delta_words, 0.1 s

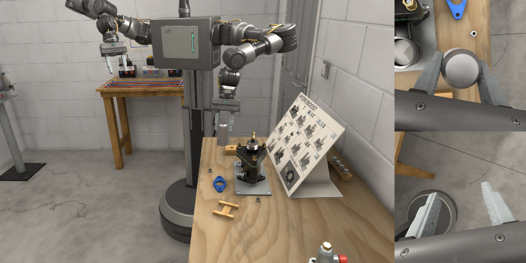R -367 245 1262, 20 90 -38, -88 0 -47, 56. L 91 455 1042, -14 91 -38, -94 0 34, 44. Base. Camera 630, -1 41 91, 100 3 0

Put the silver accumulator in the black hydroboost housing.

R away 1 L right 25 near 7 tipaway 0 close 10 B500500500
